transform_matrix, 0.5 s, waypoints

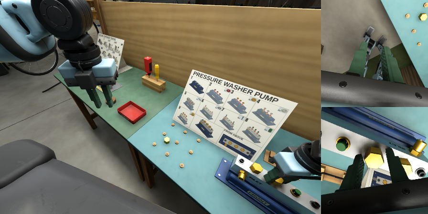R 390 -267 135, 0 0 -100, -28 96 0, 37. L 352 275 314, -1 0 -100, 42 -91 0, 24. Base. Camera 156 28 546, 69 25 -68, 34 -94 0
right matrix: -0.959 -0.284 0.000 0.390 -0.284 0.959 0.004 -0.267 -0.001 0.004 -1.000 0.135; gripper: 0.037
left matrix: 0.906 0.422 -0.005 0.352 0.422 -0.906 -0.003 0.275 -0.006 0.000 -1.000 0.314; gripper: 0.024
base: 0.000 0.000 0.000

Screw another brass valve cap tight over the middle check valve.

right matrix: -0.955 -0.296 0.001 0.390 -0.296 0.955 0.005 -0.267 -0.002 0.004 -1.000 0.135; gripper: 0.014
